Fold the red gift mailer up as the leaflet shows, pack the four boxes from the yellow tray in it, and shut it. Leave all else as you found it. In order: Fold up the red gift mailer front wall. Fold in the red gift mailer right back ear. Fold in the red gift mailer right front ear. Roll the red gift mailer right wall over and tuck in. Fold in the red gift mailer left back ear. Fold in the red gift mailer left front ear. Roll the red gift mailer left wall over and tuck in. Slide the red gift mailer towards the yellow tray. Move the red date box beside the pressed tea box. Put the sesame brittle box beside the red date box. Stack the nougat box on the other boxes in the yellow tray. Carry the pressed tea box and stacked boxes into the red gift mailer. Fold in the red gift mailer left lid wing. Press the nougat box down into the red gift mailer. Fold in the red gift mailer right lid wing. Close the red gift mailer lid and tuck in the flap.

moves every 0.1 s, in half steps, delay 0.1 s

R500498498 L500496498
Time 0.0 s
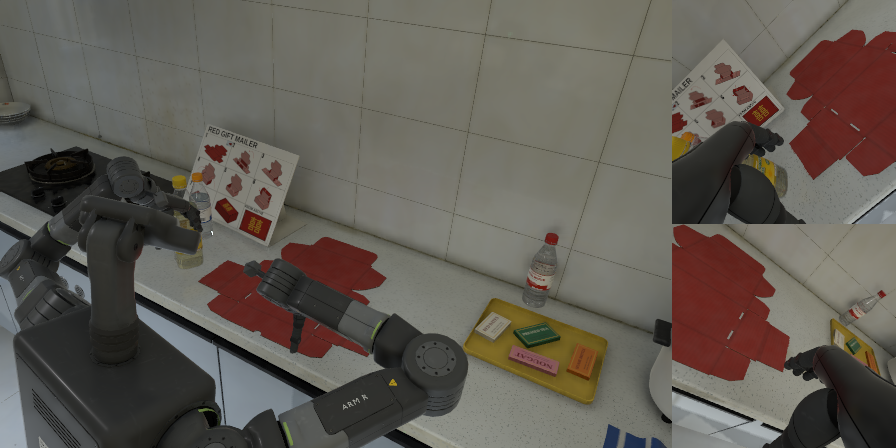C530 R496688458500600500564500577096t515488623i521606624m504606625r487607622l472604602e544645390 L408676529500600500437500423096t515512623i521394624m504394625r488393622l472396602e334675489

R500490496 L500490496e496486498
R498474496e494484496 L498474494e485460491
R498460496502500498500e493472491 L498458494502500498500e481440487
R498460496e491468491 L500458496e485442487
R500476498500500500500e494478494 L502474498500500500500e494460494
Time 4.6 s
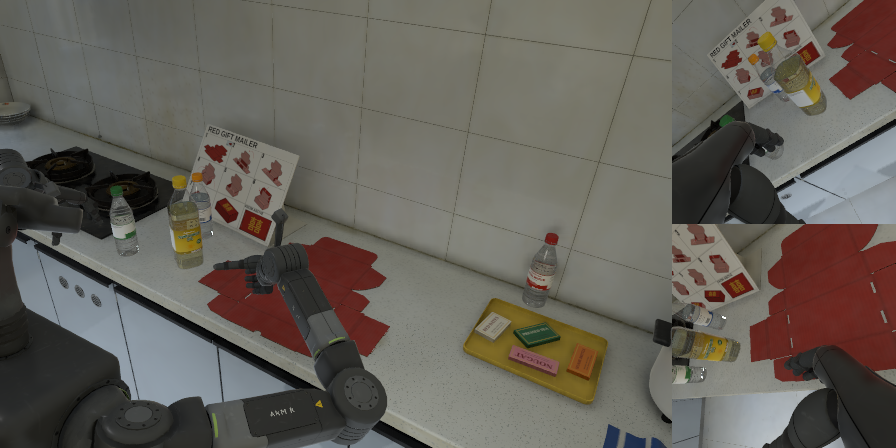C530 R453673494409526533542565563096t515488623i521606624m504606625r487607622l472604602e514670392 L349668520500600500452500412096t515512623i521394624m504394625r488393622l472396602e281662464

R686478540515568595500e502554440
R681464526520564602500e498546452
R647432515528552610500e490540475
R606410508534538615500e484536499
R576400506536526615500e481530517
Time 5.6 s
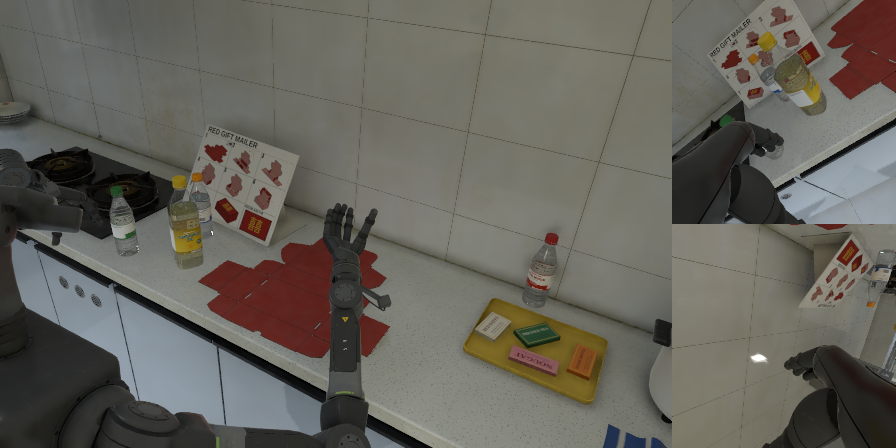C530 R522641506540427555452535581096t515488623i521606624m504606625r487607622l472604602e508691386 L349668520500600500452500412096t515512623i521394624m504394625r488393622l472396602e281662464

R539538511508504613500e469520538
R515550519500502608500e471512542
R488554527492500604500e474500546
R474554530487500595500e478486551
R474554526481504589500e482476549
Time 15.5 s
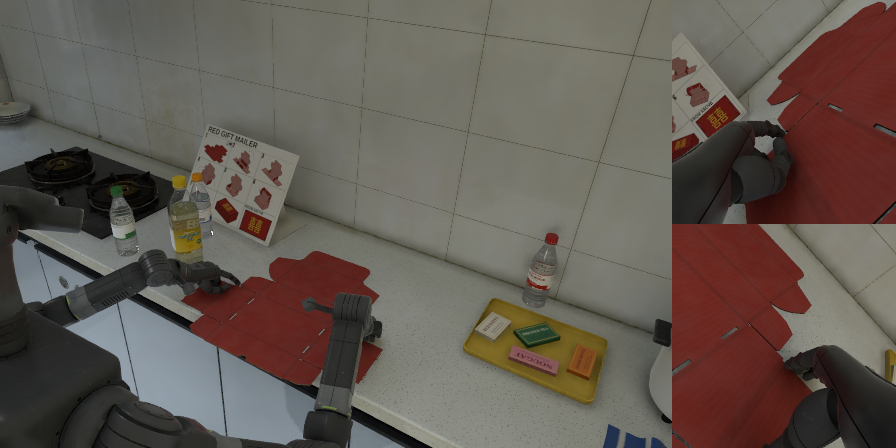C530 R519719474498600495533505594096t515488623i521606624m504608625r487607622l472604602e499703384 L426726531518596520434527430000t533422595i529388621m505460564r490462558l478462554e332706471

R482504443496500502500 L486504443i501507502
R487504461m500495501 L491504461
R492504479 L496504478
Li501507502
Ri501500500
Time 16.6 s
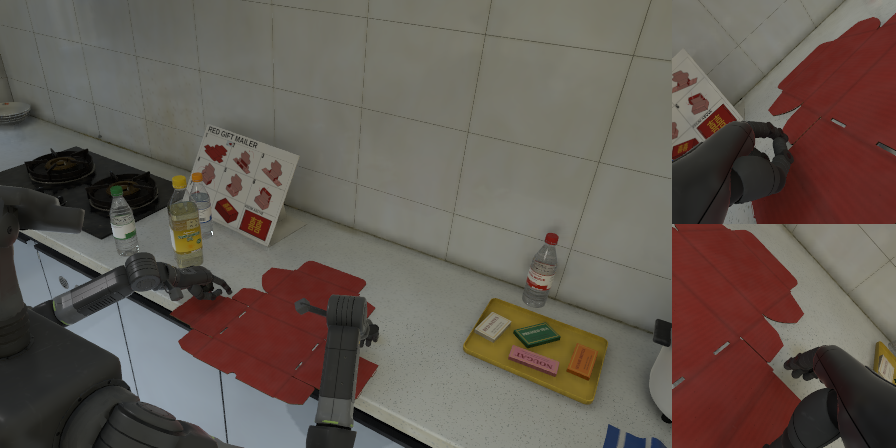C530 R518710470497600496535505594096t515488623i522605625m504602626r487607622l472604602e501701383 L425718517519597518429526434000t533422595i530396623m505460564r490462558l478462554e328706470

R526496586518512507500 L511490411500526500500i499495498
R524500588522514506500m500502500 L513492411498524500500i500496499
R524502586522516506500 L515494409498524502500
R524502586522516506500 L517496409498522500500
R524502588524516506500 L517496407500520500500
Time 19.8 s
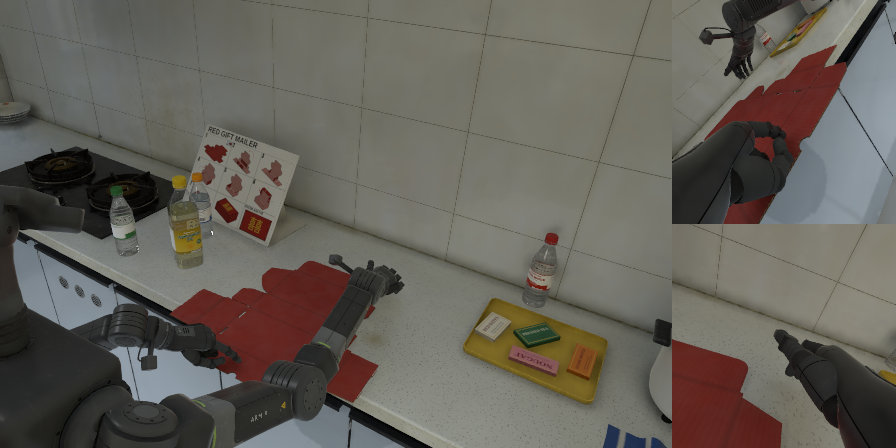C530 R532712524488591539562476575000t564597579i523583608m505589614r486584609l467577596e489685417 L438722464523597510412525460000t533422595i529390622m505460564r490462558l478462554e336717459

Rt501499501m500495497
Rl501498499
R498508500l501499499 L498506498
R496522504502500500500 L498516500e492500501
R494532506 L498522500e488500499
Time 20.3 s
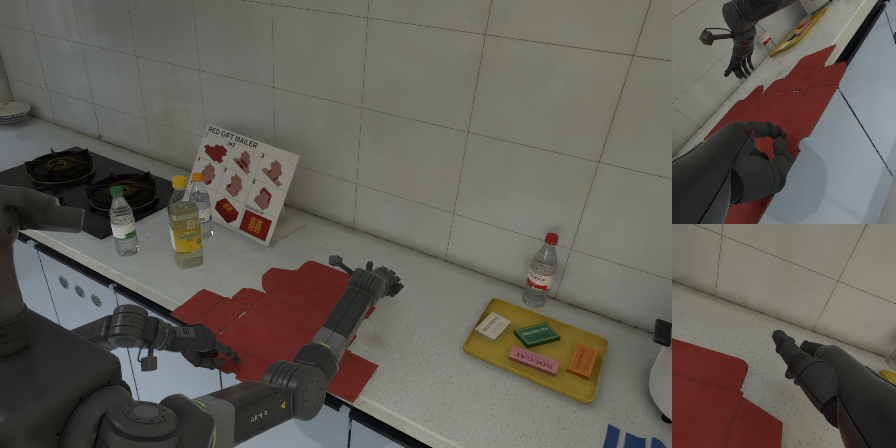C530 R532714524488591540562476575000t565596580i523581605m505584611r487579606l469569591e488686417 L438724463523597510412525460000t533422595i529390622m505460564r490462558l478462554e335718458

R494536506502502498500 L500522500
R494532506 L500522498
R492534503 L498522500
R487520491496500504500 L498516500i500500499
R478506468487500511500
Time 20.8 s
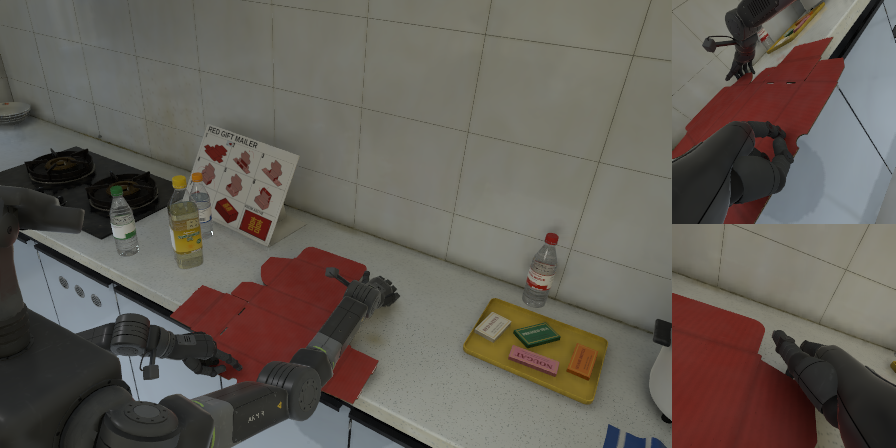C530 R530723525488591539563476574000t565596580i523581605m505584611r487579606l469569591e486688417 L438729464523597510412525460000t533422595i529389621m505460564r490462558l478462554e332718457

R477490456487500511500
R475484456491500509500 Li499502500
R479476464494500506500 Li499502501
R486464475 L500498500
R491466485 L505472508
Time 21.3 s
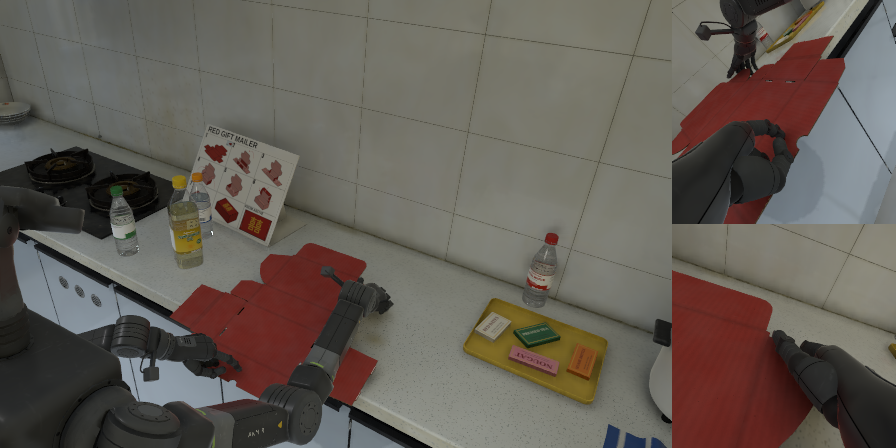C530 R524720516482593532564486575000t565596580i523581605m505584611r487579606l469569591e487695411 L438730464523597510412525460000t533422595i529390621m505460564r490462558l478462554e332718457

L511436519
L527434538502496496500
L544460559504492494500
L555484570504488494500
L557492572502488494500
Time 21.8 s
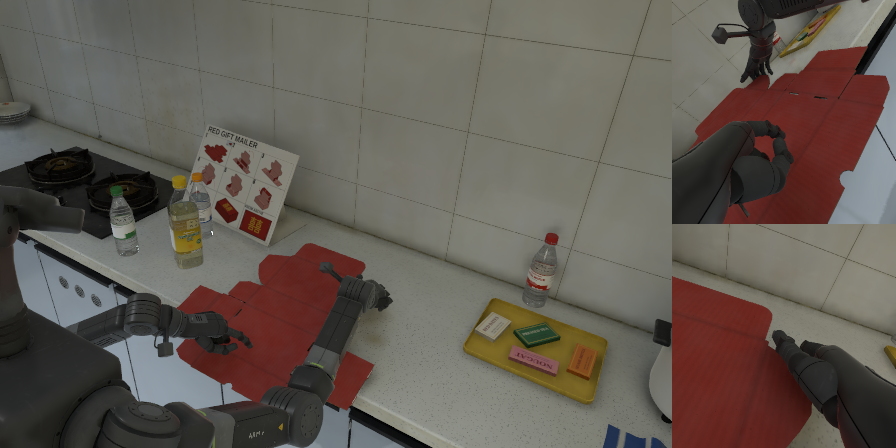C530 R524717515482593532564486576000t565596580i523581605m505584611r487579606l469569591e488695410 L445719474525596513414528457000t533422595i528390621m505460564r490462558l478462554e341715462

L551504564502492494500
L538520551
L524532532
L509534515
L500532502
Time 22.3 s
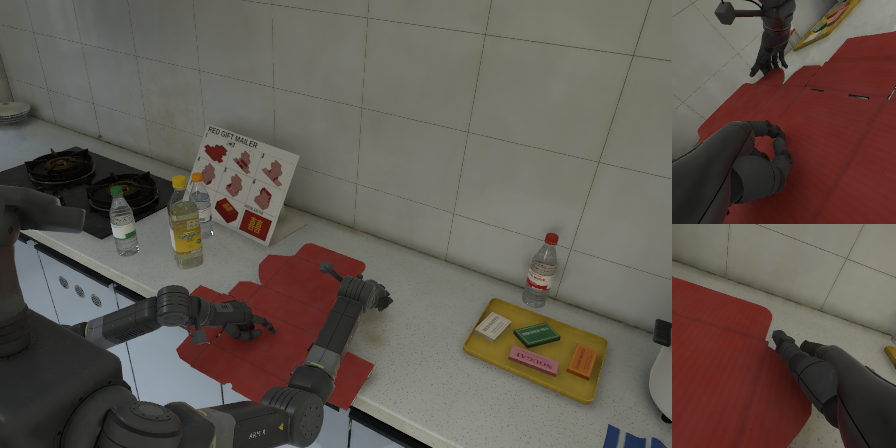C530 R524717515482593532564486576000t565596580i523581605m505584611r487579606l469569591e488695410 L456724488527595515417531453000t533422595i528390621m505460564r490462558l478462554e349714464

L498528500i501500500
R493472489 L498522498
R486438479i500500499 L498516498
R481420464
R475422456
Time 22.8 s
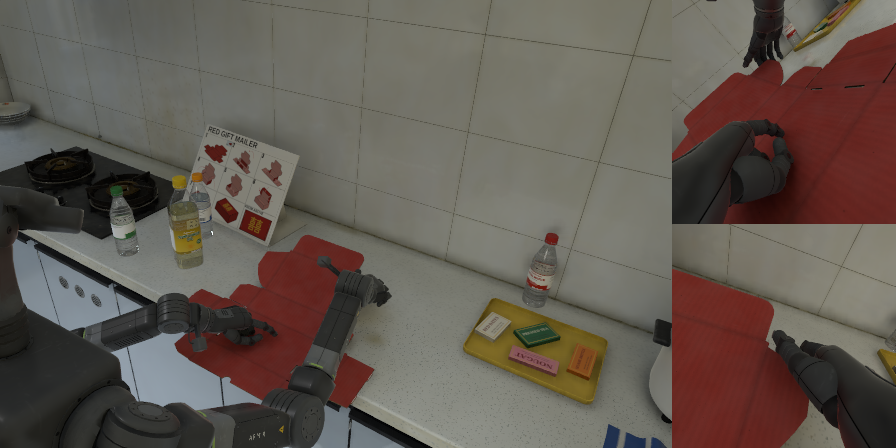C530 R522709512482593532564486575000t565596580i523581605m505584611r487579606l469569591e488696409 L456727488529594516418533453000t533422595i529387620m505460564r490462558l478462554e348715462

R470428448
R466436441i501498499 Li501504502
R463446435 Li501505502
R459452431i500497499 Li500505503
R457464427i500497500e511520465 Li500506503
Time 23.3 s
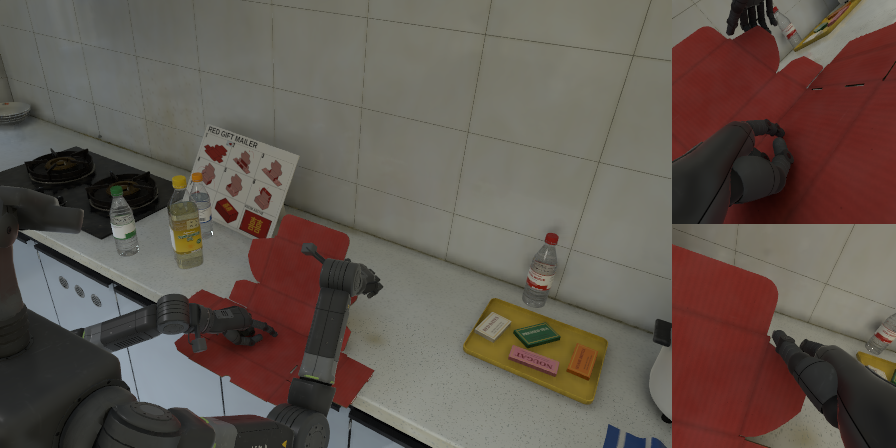C530 R513692495483593533564486575000t565596580i524582604m505584611r487579606l469569591e491700402 L456727488529594516418533453000t533422595i529387620m505460564r490462558l478462554e348715462

R454476422 L498508498i500507503
R454490422i500497500
R454496422 Li500507503
R454504422 Li500507503
R454516422i499498500
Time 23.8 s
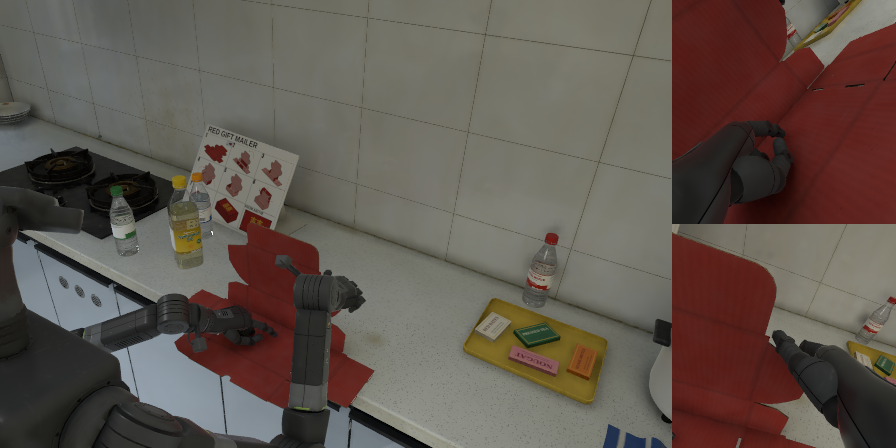C530 R502688477483593533564485575000t565596580i524580605m505584611r487579606l469569591e492706393 L456727488529594516418533453000t533422595i529388621m505460564r490462558l478462554e348715462

R458528425
R459538429
R461546435
R464554439i500500501
R475542460
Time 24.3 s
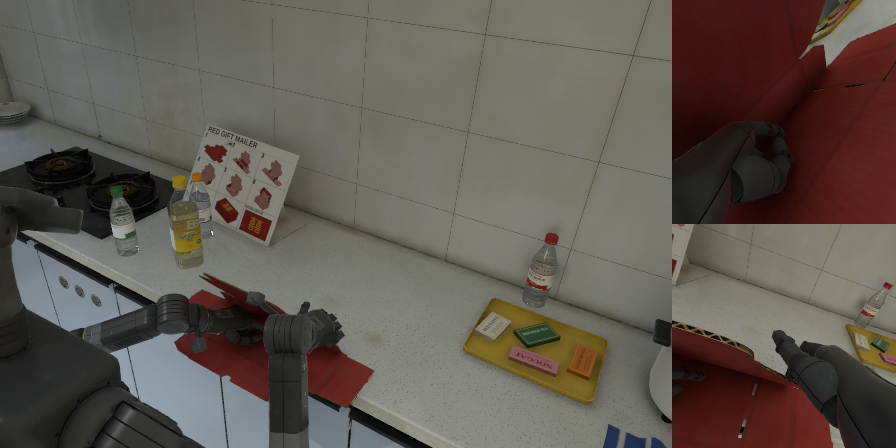C530 R490699456483593533564485576000t565596580i523579605m505585611r487579606l469569591e485719372 L456727488529594516418533453000t533422595i529388621m505460564r490462558l478462554e348715462

R489520483i500502500m500499500 Li499508502
Rm500498500
R500500500 Li500510503
Li499511503
R500498502m500498501 Li499512504
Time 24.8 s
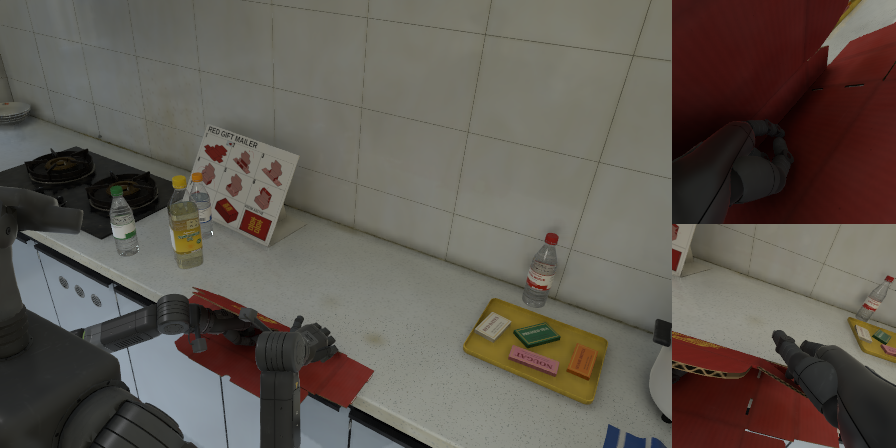C530 R489702454482593532564486576000t565596580i523580605m505585611r487579606l469569591e484720369 L456727488529594516418533453000t533422595i529388620m505460564r490462558l478462554e348715462

R512480521 Lr500500501
R528454548m499498500
R539442571 Li500512504
R544446582 L496510500498500506500
R548460584m500499500 Li500512504r500500499
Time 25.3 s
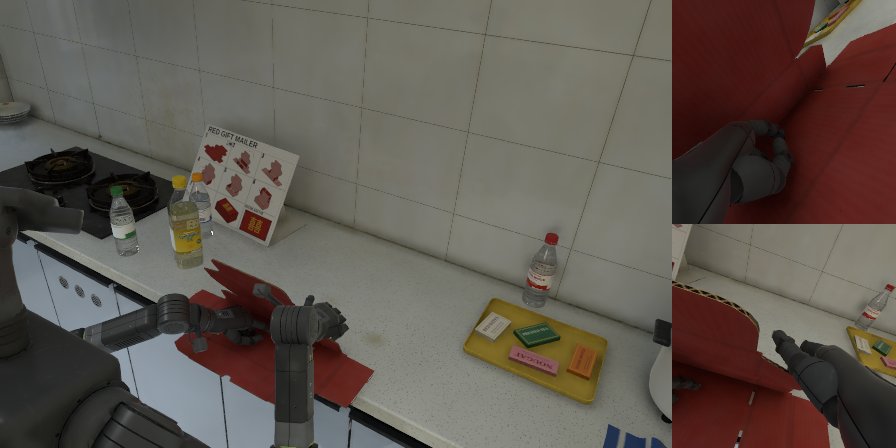C530 R496692467482593532564487576000t565596580i523580605m504583611r487579606l469569591e490712384 L456727488529594516418533453000t533422595i529389621m505460564r490462559l478462554e348715462

R550472588 Li499512504
R550486588m501501500
R550498588
R544508580
R537514565 Li498512504
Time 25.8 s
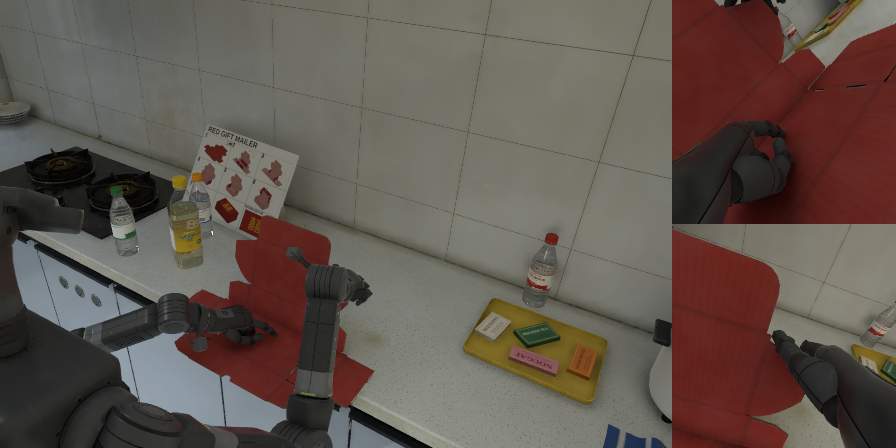C530 R509690490481593531564487576000t565596580i523581605m505584611r487579606l469569591e492701399 L456727488529594516418533453000t533422595i529390621m505460564r490462558l478462554e348715462

R532520555
R528526550
R527532546
R527538544
R546536526 L496488498
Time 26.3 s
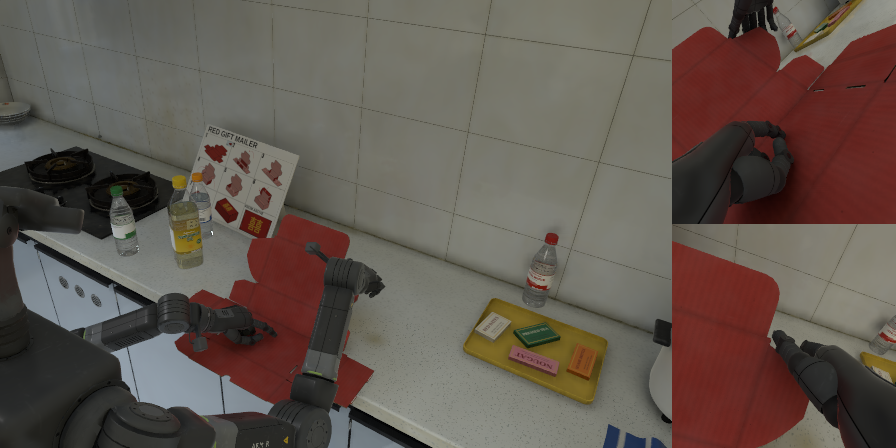C530 R517696502481593531564487576000t565596580i523581605m505584611r487579606l469569591e492697404 L456727488529594516418533453000t533422595i529390621m505460564r490462558l478462554e348715462

R573530495 L496456498e514478525
R577516460498500496500 L498434500500506506500
R555502432497496490500 L500432504500514506500i501496499
R518492415493494483500 L502450506499522508500i501492498
R489488407490492479500 L501468510499526508500i501491497
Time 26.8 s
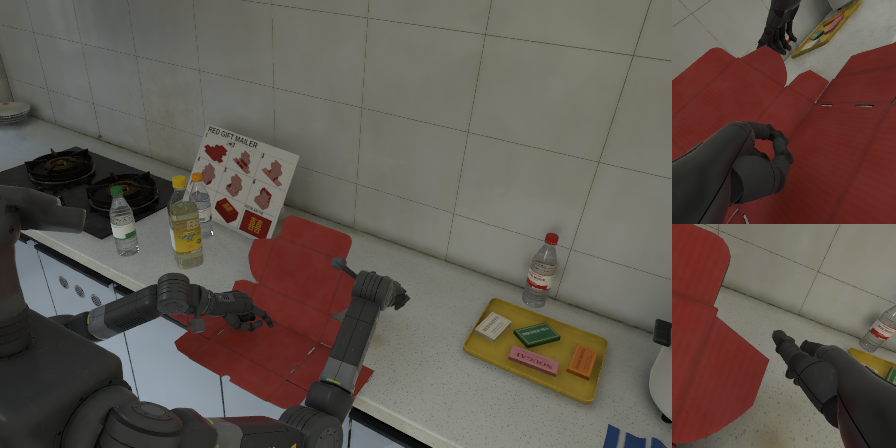C530 R532701495486594529562485577000t565596580i523581605m505584611r487579606l469569591e496696400 L456715488526596514414529458000t533422595i528398624m505460564r490462558l478462554e351710469

R469486405486490479500 L501478512499528508500i501494498
R461486407486488479500 L503482512500528506500
R457488409488488479500 L503486512500526506500
R453488406487488481500 L501488510499526508500
R444490416493488483500 L501488510499528508500
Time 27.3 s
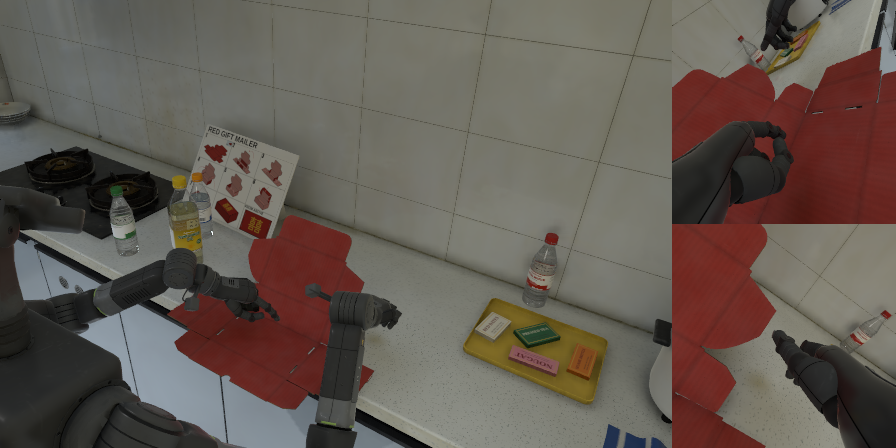C530 R523698467504598518550482585000t565596580i523581605m505584611r487579606l469569591e501704378 L457710491521598507404522484000t533422595i529390622m505460564r490462558l478462554e353699478

R431494431503486486500 L503488510500528506500
R417498458515488489500 L503492510500528506500
R405500485523490488500 L503494510499528508500
R401502505529492486500 L503494512499526508500
R397506510531492486500 L503492512500526506500
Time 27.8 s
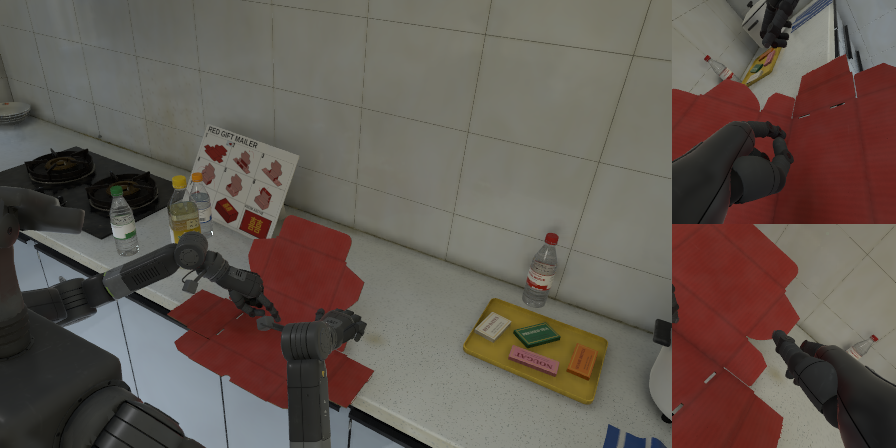C530 R505698459514594530539467586000t565596580i523581605m505584611r487579606l469569591e497711366 L458708494516599503401515507000t533422595i529390622m505460564r490462558l478462554e356693481

R397510508531492488500 L501494510500526506500
R395514506529492490500 L503494510499528508500
R398520500523492492500 L503496510499528508500
R398528492519492493500 L503496508499528508500
R405536487514490495500 L503498508499526508500
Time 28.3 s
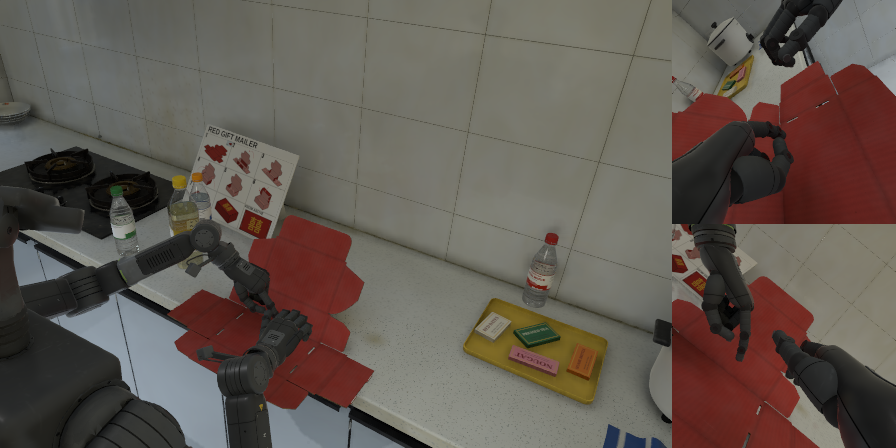C530 R478702461520582553529443577000t565596580i523581605m505584611r487579606l469569591e479724358 L459708497509600499405509531000t533422595i529390622m505460564r490462558l478462554e363686483

R409544483512490497500 L503496508502526506500
R437534485508492499500 L502496506502520504500
R471514492
hold
L500500500
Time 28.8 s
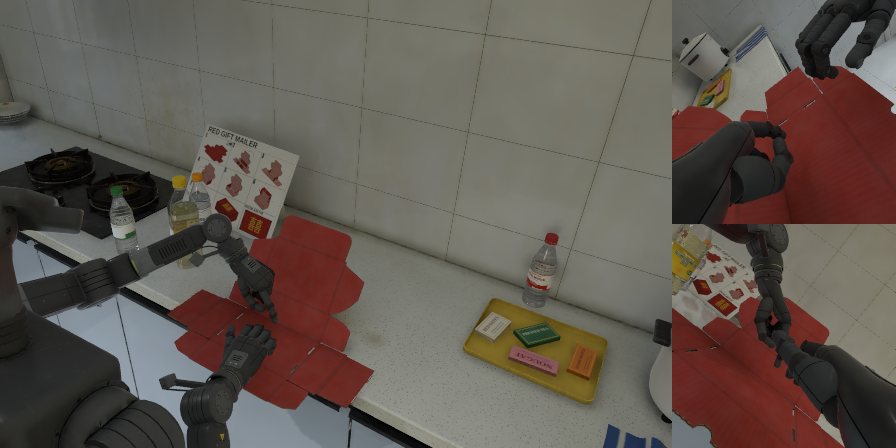C530 R462709458518577561523437574000t565596580i523581605m505584611r487579606l469569591e463729346 L460707499505600498411505546000t533422595i529390622m505460564r490462558l478462554e370681484

hold
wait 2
Rt500499500i500500501
Rt509487508i499503508m500494498r500498499
Rt510458527i496512517m499481492r500488496l501494498
Rt490428541i494520517m500469480r502471485l504483492
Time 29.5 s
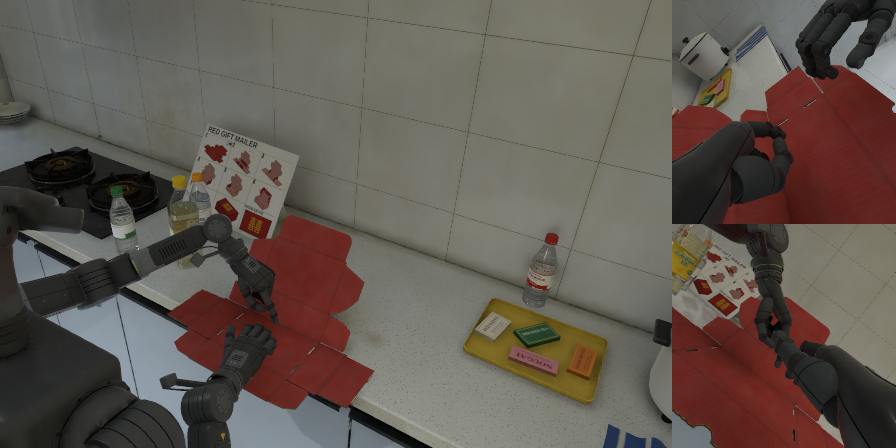C530 R463709458518578560523437574000t570589585i522583611m505580610r487577605l469568591e463729346 L460707499505600498411505546000t533422595i529390622m505460564r490462558l478462554e370681484

Rt450412535i494519509m501469470r503466467l508474480
Rt443433518i496510502m502480474r501477469l507478475
Rt462462502i498503500r501491481l508487481
Rt487484497m501497494r501499494l504497490
Rt494494498r501499495l502500494
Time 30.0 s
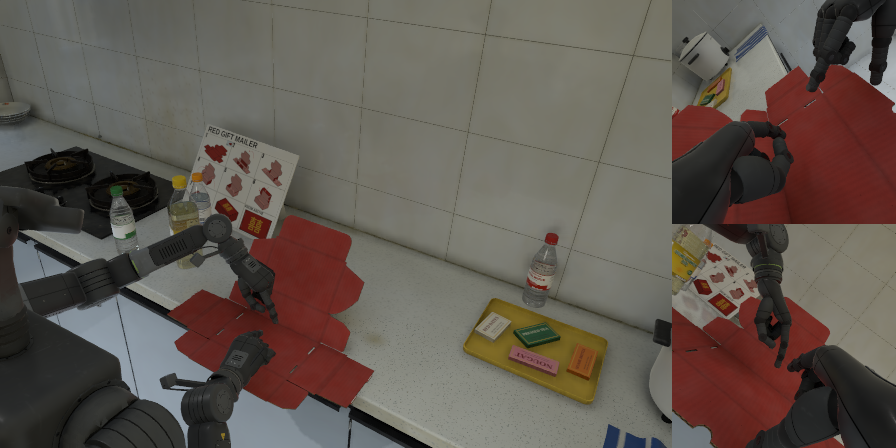C530 R463709458518578560523437574068t520491624i515605624m506544576r489541570l478539564e463729346 L460707499505600498411505546000t533422595i529390622m505460564r490462558l478462554e370681484

Rt495498499
Rr500500498 Lt499509511i498501500m500501507r500501502l501500501
Rr500499499 Lt496531525i495502501m500496532r500504516l502505507
Lt490567530i493504502m500473553r498484552l501500533
Lt487571519i494503502m499440551r496452561l497472552
